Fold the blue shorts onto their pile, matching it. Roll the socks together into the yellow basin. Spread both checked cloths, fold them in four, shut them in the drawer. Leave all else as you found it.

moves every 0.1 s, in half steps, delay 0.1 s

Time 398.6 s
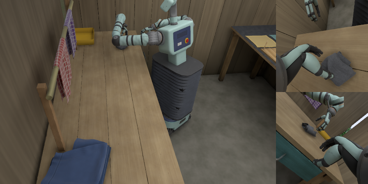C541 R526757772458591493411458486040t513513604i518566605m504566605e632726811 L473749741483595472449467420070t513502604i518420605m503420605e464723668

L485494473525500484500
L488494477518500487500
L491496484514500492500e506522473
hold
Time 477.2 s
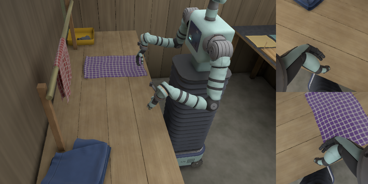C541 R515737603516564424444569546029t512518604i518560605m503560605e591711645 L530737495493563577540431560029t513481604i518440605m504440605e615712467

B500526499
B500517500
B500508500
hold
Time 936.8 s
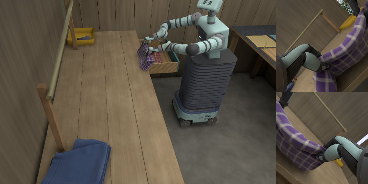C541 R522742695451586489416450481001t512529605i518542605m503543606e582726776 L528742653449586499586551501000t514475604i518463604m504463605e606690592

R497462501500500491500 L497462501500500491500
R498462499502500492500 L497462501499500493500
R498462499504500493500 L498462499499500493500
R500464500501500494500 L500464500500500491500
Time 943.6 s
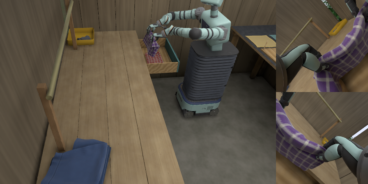C541 R535737742460591491411459480001t512529605i518542606m503543606e600722819 L542737700460591500591540500000t514476604i518463604m504463605e617684638

R496540532 L496540532e479524534
R495542529 L497542530e481528531
R495544529 L496544528e485530528
R494546524 L495548522e485534526
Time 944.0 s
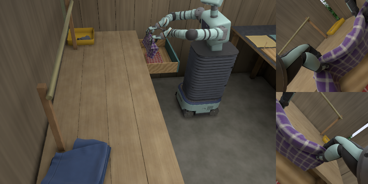C541 R534747749460591491411459480001t512529605i518542606m503543606e604725825 L540747707460592500592540501000t514475604i518463604m504463605e612690645

R494548519 L494548519e488536525
R492550514 L491548513e490536522
R489546508 L489546508e492532518
R482546504 L483548502e494534519
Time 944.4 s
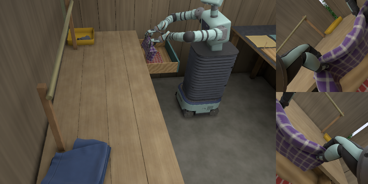C541 R532758752460591491411459480001t512529605i518542606m503543606e606729826 L538757710460592500592540501000t514475604i518463604m504463605e610698650

R475542500 L476544498e494532519
R479534497 L478534499
R485526498i497474484 L485524498
R491510500 L492510498
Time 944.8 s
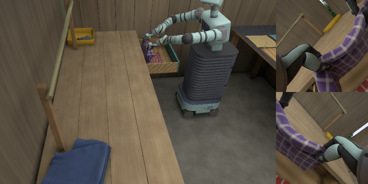C541 R527765752460591491411459480001t512529605i518542606m503543606e606732823 L533765710460592500592540501000t514476604i518463604m504463605e609704653

hold
R503498499
hold
hold
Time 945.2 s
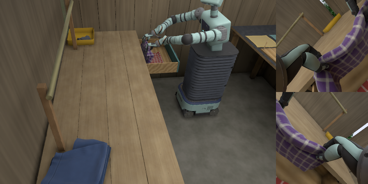C541 R526766752460591491411459480001t512529605i518542606m503543606e606733823 L532766710460592500591540501000t514475604i518463604m504463605e609704653

hold
hold
hold
hold
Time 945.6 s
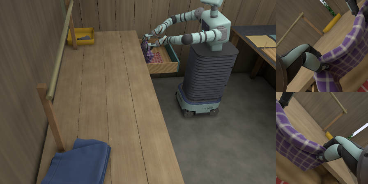C541 R526766752460591491411459480001t512529605i518542606m503543606e606733823 L532766710460591500591540501000t514475604i518463604m504463605e609704653

hold
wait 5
R499508497 L499506497
R497516496 L497516496
R495524497 L496524498
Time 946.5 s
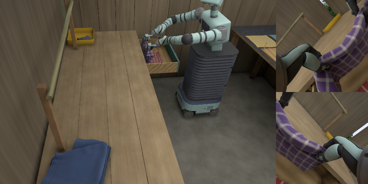C541 R526767752460591491411459480001t512529605i518542606m503543606e606733822 L532767709460592500592540501000t514475604i518463604m504463605e609705654

R497528496 L496526498
R504524500e502506496 L503524499
R511520504 L511520501
R520514509 L521516507
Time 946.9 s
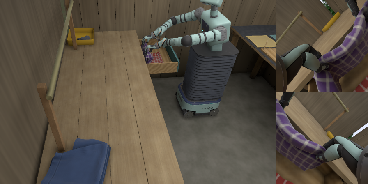C541 R526773751460591491411459480001t512529605i518542606m503543606e607735822 L532772709460592500592540501000t514475604i518463604m504463605e610709655

R528514511 L530516512e502508501
R532512513 L533512514
R534512512 L533512514
R533514511501500498500 L533514511
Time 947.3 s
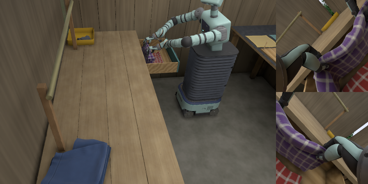C541 R531776754460591491411459480001t512529605i518542606m503543606e611738826 L538776712460591500591540501000t514475604i518463604m504463605e610711654

R531514510 L531514510499500497500
R529512509499500497500 L529512509
R529512509500500496500 L529512509499500497500
R529512509 L529512509e499504502
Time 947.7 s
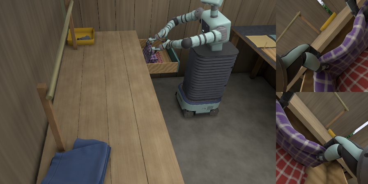C541 R538779756461592491410460480001t512529605i518542606m503543606e614740829 L544779714461592499592539501000t514475604i518463604m504463605e611714654

R527512508501500498500 L529512509501500498500e499504502
R524510506501500498500 L524510506502500496500
R519504503 L517506502499500497500
R511502501e500494504 L511502501
